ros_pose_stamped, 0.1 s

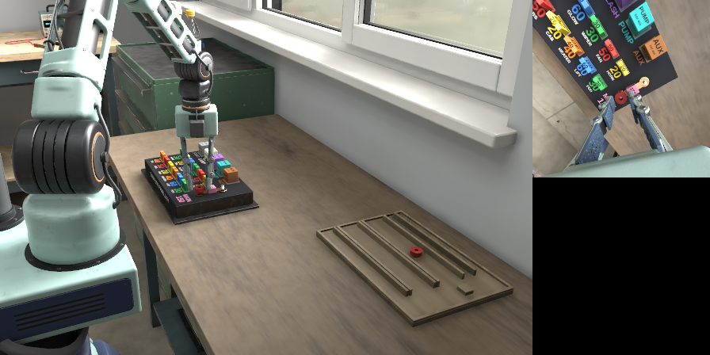R 351 382 87, -1 0 -100, 96 -29 -1, 31. Base. Camera -15 -785 645, 39 82 -41, 91 -42 0
pose: {position: {x: 0.3515, y: 0.3817, z: 0.0867}, orientation: {x: -0.803, y: -0.596, z: 0.005, w: 0.000}}
gripper: {position: 0.0307}
base: {forward: 0.0000, left: 0.0000, turn_left: 0.000}

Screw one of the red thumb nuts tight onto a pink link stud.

pose: {position: {x: 0.3515, y: 0.3818, z: 0.0874}, orientation: {x: -0.671, y: -0.742, z: 0.003, w: 0.001}}
gripper: {position: 0.0386}
base: {forward: 0.0000, left: 0.0001, turn_left: 0.000}
